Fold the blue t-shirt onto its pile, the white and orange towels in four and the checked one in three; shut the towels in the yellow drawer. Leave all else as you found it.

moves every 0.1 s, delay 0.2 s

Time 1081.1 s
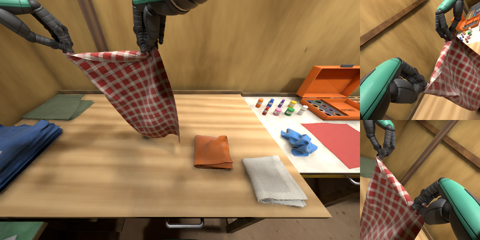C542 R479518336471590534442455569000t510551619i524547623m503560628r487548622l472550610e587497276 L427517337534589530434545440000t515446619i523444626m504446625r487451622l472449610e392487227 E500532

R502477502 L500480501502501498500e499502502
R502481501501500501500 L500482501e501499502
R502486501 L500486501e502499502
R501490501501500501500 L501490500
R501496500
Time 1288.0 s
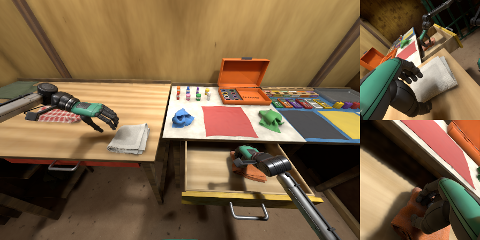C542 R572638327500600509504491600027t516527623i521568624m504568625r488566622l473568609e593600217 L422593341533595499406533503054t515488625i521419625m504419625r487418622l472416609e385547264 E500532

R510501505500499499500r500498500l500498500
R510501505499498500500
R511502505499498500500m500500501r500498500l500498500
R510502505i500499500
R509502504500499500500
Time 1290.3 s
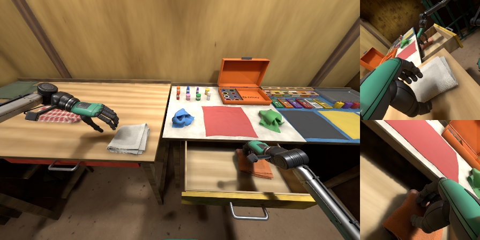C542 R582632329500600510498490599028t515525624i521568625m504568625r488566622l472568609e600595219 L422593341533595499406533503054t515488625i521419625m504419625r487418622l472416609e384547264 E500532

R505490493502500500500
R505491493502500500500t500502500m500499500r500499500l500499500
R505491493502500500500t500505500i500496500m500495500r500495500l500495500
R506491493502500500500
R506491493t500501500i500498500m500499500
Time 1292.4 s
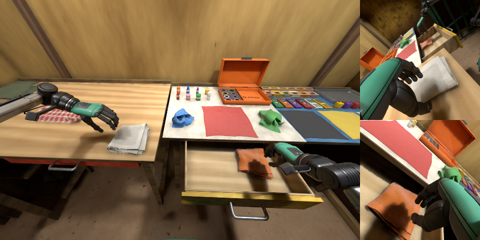C542 R594617317501598520504480598020t515530624i521564625m504564625r488565622l472567609e602589201 L422593341533595499406533503054t515488625i521419625m504419625r487418622l472416609e384547264 E500532

R498507499i500496500m500496500r500495500
R498508499499500500500i500499500m501500500
R498509499498500500500t501510497i500495498m500498499
R498509499t500501500i500499500m500500501
R498509499499500500500t500508498i500496499m500498500
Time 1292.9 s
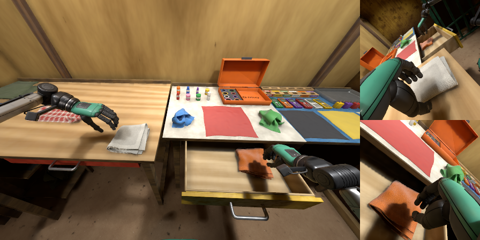C542 R594620316501598519504481598011t515534624i521560625m504560625r488559622l472561609e602589200 L422593341533595499406533503054t515488625i521419625m504419625r487418622l472416609e384547264 E500532

R497510498499500500500t501512495i500493498m500496499
R497510499498500500500t499497501i500502501m500499500
R498510499i500503501
R498510499499500500500t499492503i500502501m500500501r500499500l500499500
R498510499499500500500t500499500
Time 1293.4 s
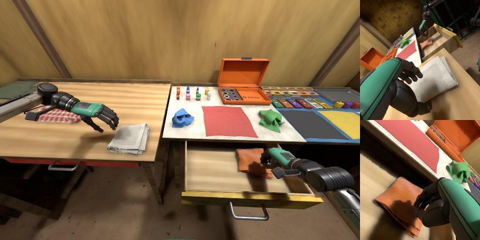C542 R592625316501599516504484599000t516544621i521556624m504557624r488559622l472561609e601590201 L422593341533595499406533503054t515488625i521419625m504419625r487418622l472416609e384547264 E500532

R499509500499500500500t500499500
R498509499
R498510499t500499501
R498510499
R499510500
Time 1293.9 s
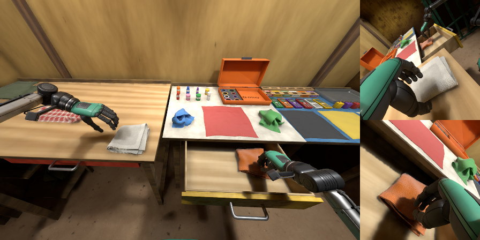C542 R591631315501599514504486599006t515537624i521558625m504557625r488558622l472560609e600591201 L422593341533595499406533503054t515488625i521419625m504419625r487418622l472416609e384547264 E500532

R499510500
R499510500
R499509500
R499507500
R499505499
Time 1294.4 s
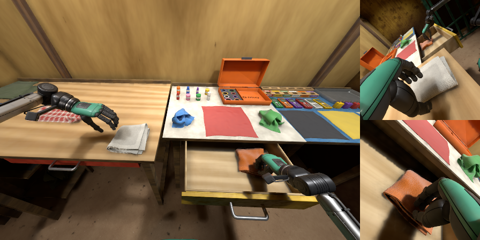C542 R591636315501599514504486599006t515537625i521558625m504557625r488558622l472560609e598593200 L422593341533595499406533503054t515488625i521419625m504419625r487418622l472416609e384547264 E500532

R500504499
hold
R500501500
Rt500499500
Ri500499501
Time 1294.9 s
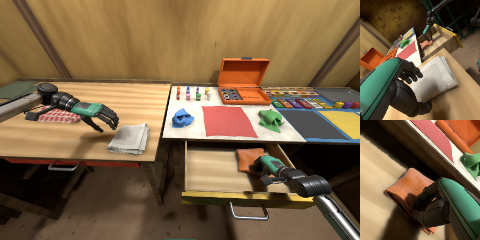C542 R591639315501599514504486599006t515537624i521558625m504557625r488558622l472560609e597593200 L422593341533595499406533503054t515488625i521419625m504419625r487418622l472416609e384547264 E500532

hold
R500501501
R500501502
R500501503t501499500m500501500
R500501504i500501500
R500501506
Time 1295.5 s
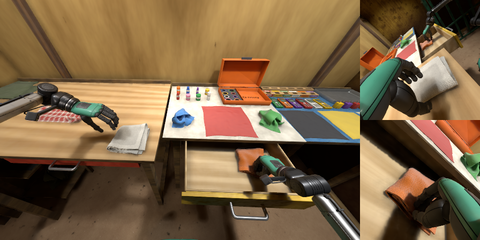C542 R590639316501599514504486599005t515536624i521556626m504557625r488558622l472560609e597593201 L422593341533595499406533503054t515488625i521419625m504419625r487418622l472416609e384547264 E500532

R501501507501500500500i500502500
R501501507501499500500i500502500
R500501507
R500501507501500500500i500502500m499502501
R501501507501500500500
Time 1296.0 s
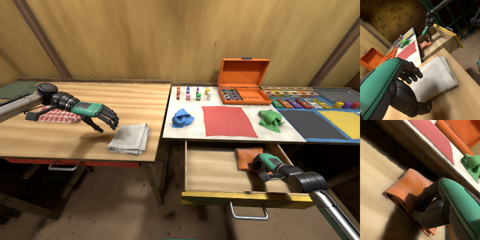C542 R591639319501599515503485599006t515536624i521556625m504557625r488558622l472560609e598594203 L422593341533595499406533503054t515488625i521419625m504419625r487418622l472416609e385547264 E500532

R501501507
R501501507501499500500
R501501507
R500501506t500500501m500503502
R500501504i500502501
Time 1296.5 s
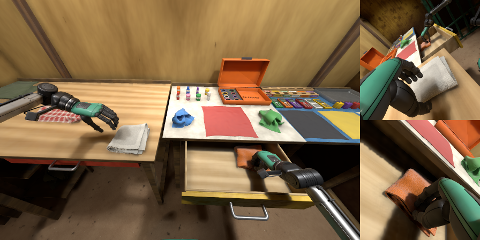C542 R591639322501599516502484599006t515536624i521557625m503557625r488558622l472560609e598595206 L422593341533595499406533503054t515488625i521419625m504419625r487418622l472416609e384547264 E500532

R500501503m501503502
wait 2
Rt499499500
Ri500501500m500501500
hold
R501501501
R501501502501500500500t500498499
R501501504i500500501
R501501505m499501501
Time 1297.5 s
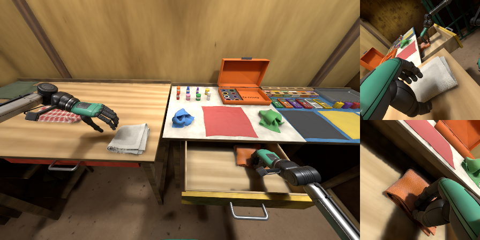C542 R591639324501599517502483599006t515537625i521558625m504558625r488558622l472560609e598595208 L422593341533595499406533503054t515488625i521419625m504419625r487418622l472416609e385547264 E500532

R501501506500499500500
R501501507t500501500i500499499m500499500r500496500l500496500
R501501507501499500500t501506499i500496498m500498499r500494500l500494500
R500501507t501507498
R500501507
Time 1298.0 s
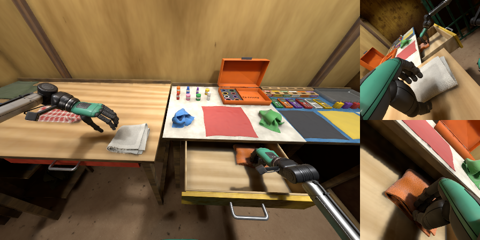C542 R591639327501598517501483598006t515536624i521556626m504557625r488557622l472559609e599595210 L422593341533595499406533503054t515488625i521419625m504419625r487418622l472416609e385547264 E500532

R501501507501500500500t500503499
R501500507
R500500507
R500501507t500501500
R501501506501499501500i500500501
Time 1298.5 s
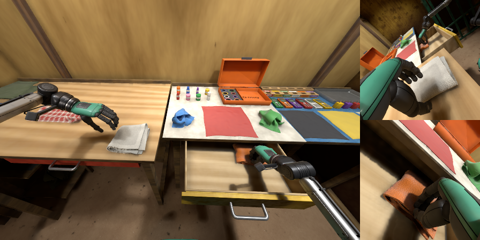C542 R591639330501598519501481598000t516540623i521553624m504555624r488551621l472554609e599596213 L422593341533595499406533503054t515488625i521419625m504419625r487418622l472416609e385547264 E500532

R501501504
Rt500500501i500501500l500499500
R500501501i500501500r500499500
Rt500499500
R500501501t500499500m500500501l500499500
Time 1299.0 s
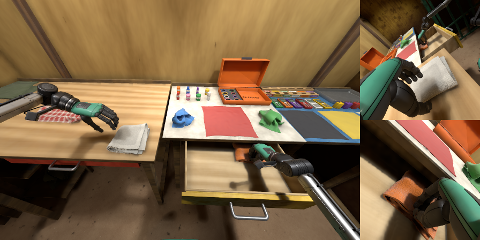C542 R591639333500598520500480598000t516540623i521553625m504555624r488551621l472554609e599596215 L422593341533595499406533503054t515488625i521419625m504419625r487418622l472416609e384547264 E500532

hold
Rt500499501
R500499499502500500500t500498501i500502501m500502501r500502500l500502500
R500498498504500500500t499497501i500505501m500504501r500506500l500505500
R500496496506500500500t499496501i500506501m500505501r500508500l501507500
R500493494508500500500t499495500r500507500l500507500
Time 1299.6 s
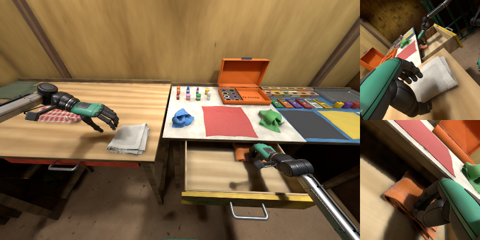C542 R591639333500598522500478598001t516539624i521554625m504555625r488551621l472553609e599596215 L422593341533595499406533503054t515488625i521419625m504419625r487418622l472416609e384547264 E500532

R501491492507500500500t500496500m500503500l500505500
R501490492506500500500r500503500l500504500
R501490492504500500500t500497500i500503500m500503500r500503500l500504500
R501491492503500500500t500498500r500503500
R502490492502500500500i500502500
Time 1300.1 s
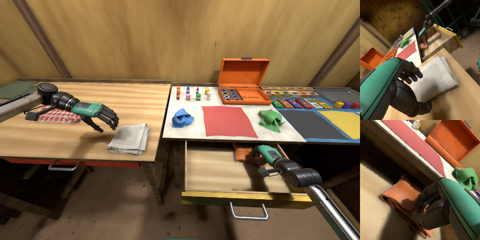C542 R592635329500594533500467594011t515534624i521559626m504560625r488560621l473562609e597595207 L422593341533595499406533503054t515488625i521419625m504419625r487418622l472416609e384547264 E500532

R502491492
R502490493
R502490492
R502490492
R502491492
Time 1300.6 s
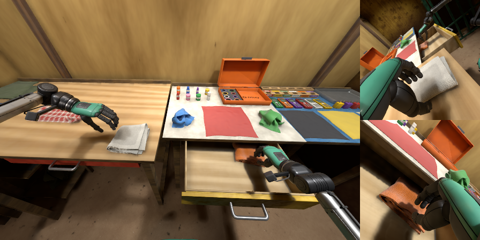C542 R593630325500594535500465594015t515532624i521562626m504562626r488562621l472564609e598593202 L422593341533595499406533503054t515488625i521419625m504419625r487418622l472416609e384547264 E500532

R503490493
R503490493
R504490493
R504490493t500497500i500502500m500502500r500502500l500502500e507491493
R505490493500499500500
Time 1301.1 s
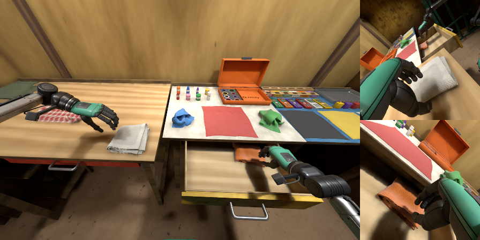C542 R594625321500594535500465594015t515532624i521562626m504562626r488562621l472564609e600590198 L422593341533595499406533503054t515488625i521419625m504419625r487418622l472416609e384547264 E500532

R505491493r500502500l500502500
R506490494500499500500
R506490494500498500500
R506490495
R507491495500498500500
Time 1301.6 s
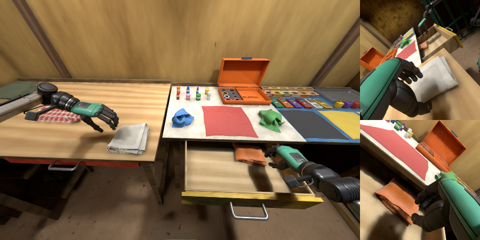C542 R597619318500594535499465594020t515529624i521564626m504564626r488565621l472567609e603585194 L422593341533595499406533503054t515488625i521419625m504419625r487418622l472416609e384547264 E500532

R507491495
R506490495500499500500
R506491495500499500500
R505492496500498500500
R504494497
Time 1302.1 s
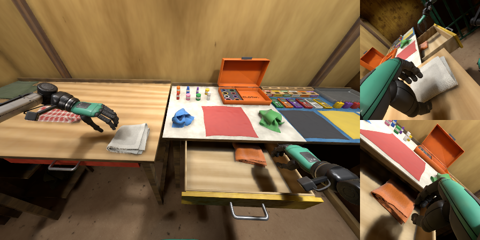C542 R600614315499594535496465593020t515529624i521564626m504564626r488565621l472567609e606580192 L422593341533595499406533503054t515488625i521419625m504419625r487418622l472416609e384547264 E500532

R503496498
hold
hold
hold
L501501500500501501500t500498500i500501500r500503500l500502500
L502502500t500491499i500504500m500502500
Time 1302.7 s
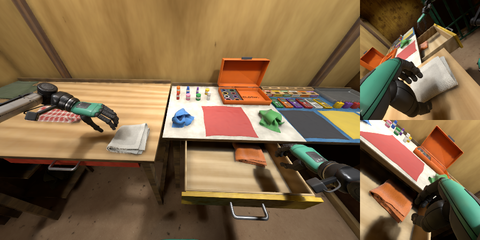C542 R602612314498594535494465593020t515529624i521564626m504564626r488565621l472567609e608577190 L422593341533595499406533503054t515488625i521419625m504419625r487418622l472416609e384547264 E500532

L504504501500500501500t500498500i500501500m500501500l500502500
L505506501500500502500t500491499i500505500m500503500
L506508500500500503500t500503500i501500500m500501500
L506509500500500503500
L505509500500500503500i500498500
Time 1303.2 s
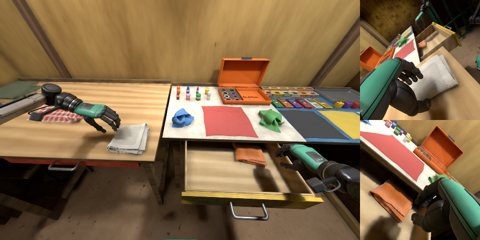C542 R602612314498594535494465593020t515529624i521564626m504564626r488565621l472567609e608577190 L424595341530595499405530504045t515481624i521422625m504421625r487420622l472418609e385547265 E500532

L505509501500500503500t500501500i500501500m500502500r500502500l500502500
L505509501
L505509500500500502500
L504510500
L503510500
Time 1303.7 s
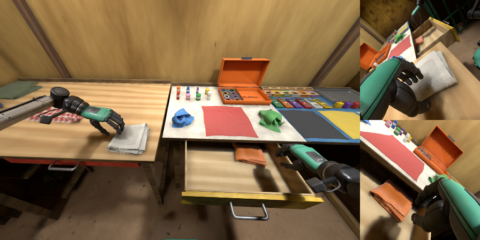C542 R602612314498594535494465593020t515529624i521564626m504564626r488565621l472567609e608577190 L426600341525597498403525504047t515485624i521422626m504423625r488422622l472420609e386548265 E500532

L502509500
L502508500
L502506500e501499502
L501504500
hold
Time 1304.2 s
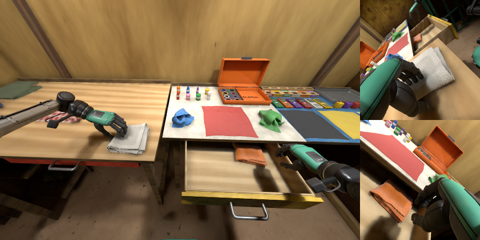C542 R602612314498594535494465593020t515529624i521564626m504564626r488565621l472567609e608577190 L428606342524597498403524504047t515484624i521423626m504423625r488422622l472420609e386550266 E500532

Lm500499500
Li499500500
hold
Lt500498501i500502500m500501501r500502500l500502500
L501501500500500499500t500496500m500501500r500506500l500506500
L502501500500500498500t501489499i500506499m500503500r500506500
L502502500500500497500t501480496i500511498m500505499r500506500l500505500
L502501500500500497500t501481496i500511498m500506499r500504500l500504500
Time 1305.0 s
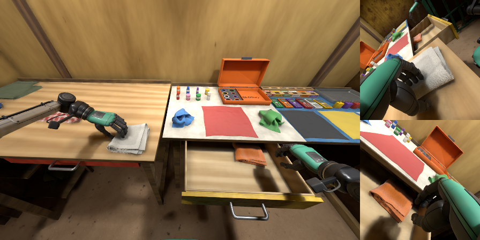C542 R602612314498594535495465593020t515529624i521564626m504564626r488565621l472567609e608577190 L428606342525597499403525504043t515482624i521424625m504424625r488425622l472424609e386550267 E500532

L501500500500500497500t501483496i500511498m500506499r500504500l500504500
L501500500500500497500t500497500i500505500r500505500l500505500
L502501500500500497500i500504500m500504500r500505500l500505500
L502501500500500497500r500505500l500505500
L502500500500500497500t500501501m500503501r500505500l500504500
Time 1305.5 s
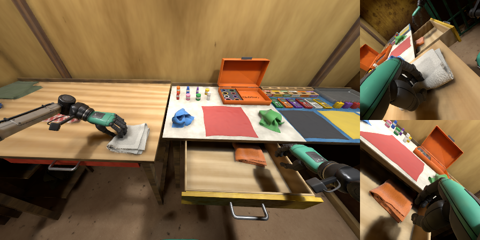C542 R602612314498594535495465593020t515529624i521564626m504564626r488565621l472567609e608577190 L429606342531595499405531504014t516463621i521435624m504431624r488432622l472431609e387551267 E500532

L502500499500500497500t500499500i500502500l500503500
L502501499500500496500t500497500i500503500m500503500r500503500l500502500
L501501500499500495500t500495499i500504500r500503500l500502500
L502501500499500495500t501492498i499506499m500504499l500502500
L502501500500500495500t501490497i499507498m500505499r500503500l500503500
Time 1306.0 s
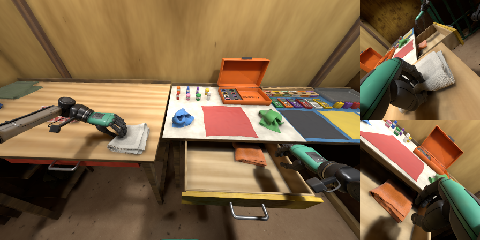C542 R602612314498594535495465593020t515529624i521564626m504564626r488565621l472567609e608577190 L430606342537593499407537504013t516464622i521438624m504435625r487438622l472436609e387552267 E500532

L501501500500500494500i499507498
L501501500500500493500t502488496i500509497m500505499r500502500l500502500
L502501500499499493500t502485494i500511496m500506498r500502499
L502501500499500492500t502486495i500511497l500501500
L501501499500500495500t502487495i500510497r500502500l500501500
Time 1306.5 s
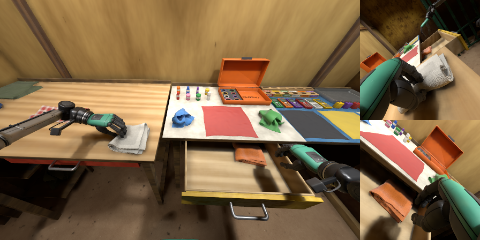C542 R602612314498594535494465593020t515529624i521564626m504564626r488565621l472567609e608577190 L431606342547588498412547504007t515461621i521440624m504438625r487441622l472439609e389555267 E500532

Lt502489496
Lt501491497i499509497m501505499r500502500l500502500
L500501500t501489496i499510497
Lt502485494i499512496m501506498e502506500
L501501500
